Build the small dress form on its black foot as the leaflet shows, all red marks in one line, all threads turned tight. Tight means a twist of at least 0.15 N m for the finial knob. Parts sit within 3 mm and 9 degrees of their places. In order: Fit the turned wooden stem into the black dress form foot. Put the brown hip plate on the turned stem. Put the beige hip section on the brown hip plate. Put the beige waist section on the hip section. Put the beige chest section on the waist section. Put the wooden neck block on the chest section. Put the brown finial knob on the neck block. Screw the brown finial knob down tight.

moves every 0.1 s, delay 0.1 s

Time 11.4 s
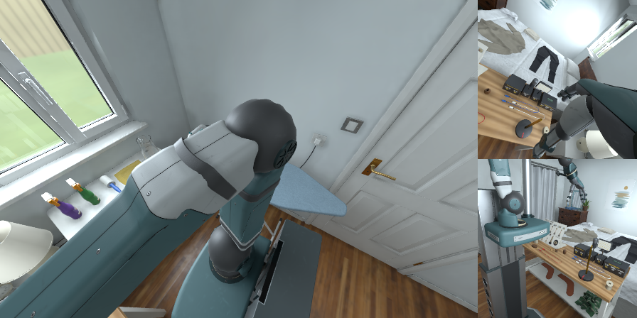C546 R424609219500600500424500435096t515488623i521606624m504606625e508531296 E438546

B500500569
B500500573
B500500577
B500500579
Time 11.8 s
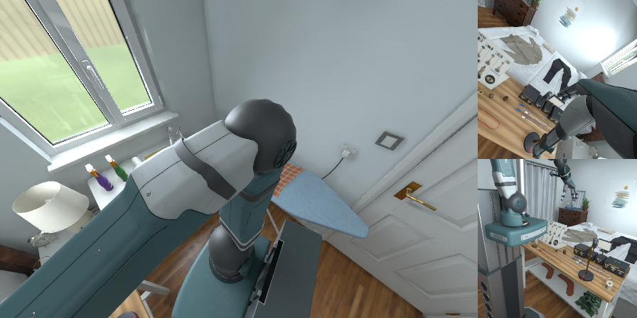C546 R424609219501600500424500435096t515488623i521606624m504606625e508531296 E438546

B500500581
B500500584
B500500586
B500500586
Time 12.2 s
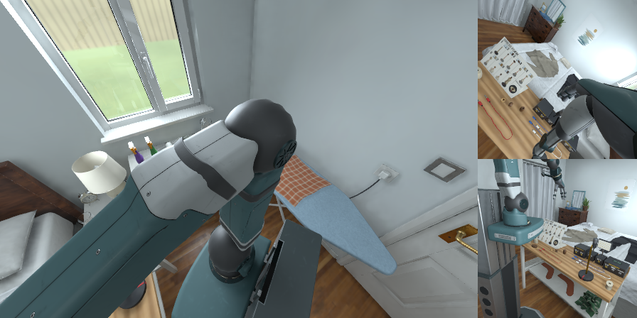C546 R424609219501600500424500435096t515488623i521606624m504606625e508531296 E438546

B500500586
B500501586
B500501585
B500501583
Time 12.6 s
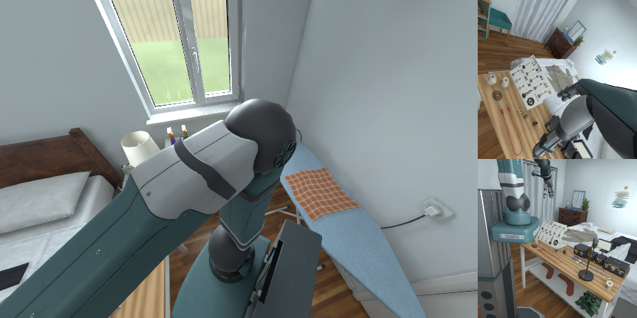C546 R424609219501600500424500435096t515488623i521606624m504606625e508531296 E438546

B500501581
B500501579
B500501575
B500501571
